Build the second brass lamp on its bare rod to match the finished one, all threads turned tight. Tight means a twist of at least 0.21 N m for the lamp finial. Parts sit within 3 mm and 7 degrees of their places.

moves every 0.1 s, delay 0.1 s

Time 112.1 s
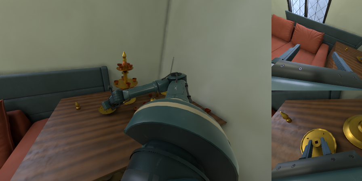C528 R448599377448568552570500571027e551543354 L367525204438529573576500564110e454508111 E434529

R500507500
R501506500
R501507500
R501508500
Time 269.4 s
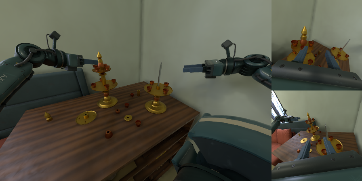C528 R558526360414516549549500587044e619546265 L443521373551525582585500447060e410543262 E461529

R503493497503503505500
R502496498502502503500
hold
hold
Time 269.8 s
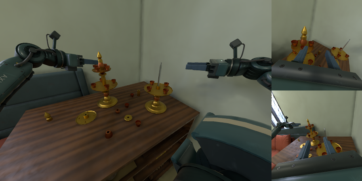C528 R559523359416507554554500584044e618550262 L443521373551525582585500447060e410543262 E461529

R500500500
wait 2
R499500501 L499500500
R498500501 L498500499 B500500499
L498500499500499500500 B500500498
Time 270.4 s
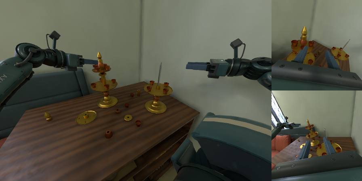C528 R559522359416507554554500584044e618550262 L443521373551525582585500447060e410543262 E461529

R498500501500499500500 L497500499 B500500497
R496500501 L496500499 B500500497
R495500502500499500500 L495500498500499500500 B500500496
R495500502 L495500498 B500500495
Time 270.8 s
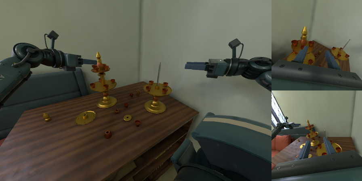C528 R558522359415507553553500585044e618550263 L442521372550525583586500448060e409543261 E461529

R495500502500499500500 L494500497500499500500 B500500495
R494500502500498500500 L493500497500499500500 B500500494
R493500502 L493500497500498500500 B500500493
R493500503500499500500 L492501497 B500500492
